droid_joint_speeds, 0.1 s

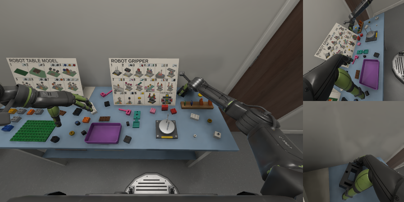R joints 61 31 -69 64 31 -53 89, 692 -240 847, 26 30 -92, 77 -63 1, 96, tips 15 -12 123, 21 106 124, 4 106 125, -13 107 122, -28 104 102. L joints 79 96 -71 129 108 -61 -20, 337 304 1039, 0 0 -100, -63 77 0, 96, tips 15 12 123, 21 -106 124, 4 -106 125, -13 -107 122, -28 -104 102. Torso joints 435. Base. Head 0 49. Camera 101 1 1401, 66 0 -75, 0 -100 0

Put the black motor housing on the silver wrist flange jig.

[0.00, 0.00, 0.00, 0.00, 0.00, 0.00, 0.00, 0.11, 0.000, 0.060, 0.000, 0.000, -0.070, 0.000, 0.000, -0.060, 0.000, 0.000, -0.060, 0.000, 0.000, -0.050, 0.030, 0.00, 0.00, 0.00, 0.00, 0.00, 0.00, 0.00, 0.00, 0.000, 0.000, 0.000, 0.000, 0.000, 0.000, 0.000, 0.000, 0.000, 0.000, 0.000, 0.000, 0.000, 0.000, 0.000, 0.000, 0.000, 0.000, 0.00, 0.00, 0.00]
